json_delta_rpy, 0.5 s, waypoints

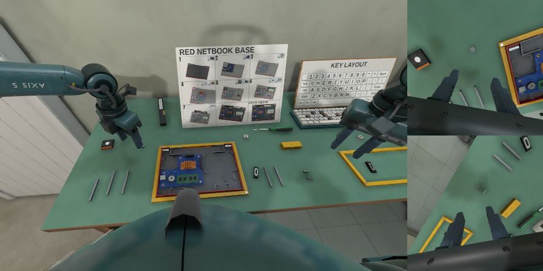R 325 -392 974, 0 0 -100, 66 75 0, 39. L 460 198 908, 1 0 -100, -55 -84 -1, 59. Base. Head -5 48. Camera 108 -7 1301, 67 -6 -74, -9 -100 0

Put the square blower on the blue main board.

{"right": {"position": {"x": 0.0, "y": -0.1, "z": 0.0}}, "left": {"position": {"x": 40.7, "y": 119.7, "z": -8.0}, "rotation": {"roll": 0.4, "pitch": 0.2, "yaw": 40.1}}, "base": {"forward": -0.1, "left": -0.1, "turn_left": 0.0}}
